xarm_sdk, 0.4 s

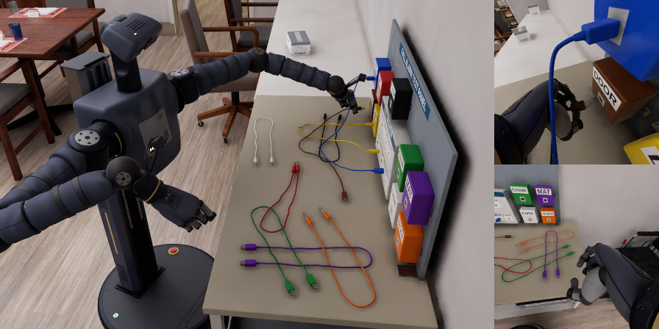R 440 -249 224, 3 50 -86, 100 -7 0, 14, tips 18 26 107, 18 67 108, 6 43 75, -10 40 67, -21 39 59. L 547 751 43, 44 17 -88, 35 -94 0, 3, tips 15 -34 105, 18 -59 108, 6 -45 62, -11 -43 55, -22 -42 51. Base. Camera 949 -910 941, -40 72 -57, 88 47 -4
right.set_servo_cartesian([440.3, -249.4, 223.8, -179.8, -30.1, 85.8])
right.set_gripper_position(127)
right.move_thumb(17.5, 26.1, 106.6)
right.move_index(17.6, 67.4, 107.8)
right.move_middle(6.1, 43.4, 74.5)
right.move_ring(-9.9, 40.0, 66.6)
right.move_little(-21.3, 39.0, 59.2)
left.set_servo_cartesian([546.9, 750.7, 43.2, -179.7, -28.2, 20.6])
left.set_gripper_position(27)
left.move_thumb(15.3, -34.4, 105.3)
left.move_index(18.1, -59.5, 108.2)
left.move_middle(6.1, -45.4, 62.2)
left.move_ring(-10.6, -43.5, 55.1)
left.move_little(-22.1, -41.8, 50.5)
base.move(0.0, 0.0, 0.0)

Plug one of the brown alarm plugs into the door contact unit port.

right.set_servo_cartesian([440.5, -249.1, 223.7, -179.8, -30.1, 85.8])
right.set_gripper_position(128)
right.move_thumb(17.5, 25.9, 106.7)
right.move_index(17.6, 67.5, 107.9)
right.move_middle(6.1, 43.5, 74.7)
right.move_ring(-9.9, 40.1, 66.8)
right.move_little(-21.1, 39.0, 59.0)
left.set_servo_cartesian([543.2, 750.3, 8.8, -180.1, -27.3, 22.3])
left.set_gripper_position(0)
left.move_thumb(19.0, -50.2, 96.8)
left.move_index(21.3, -41.6, 97.1)
left.move_middle(6.1, -45.4, 62.3)
left.move_ring(-10.9, -43.6, 54.8)
left.move_little(-21.5, -41.7, 50.8)
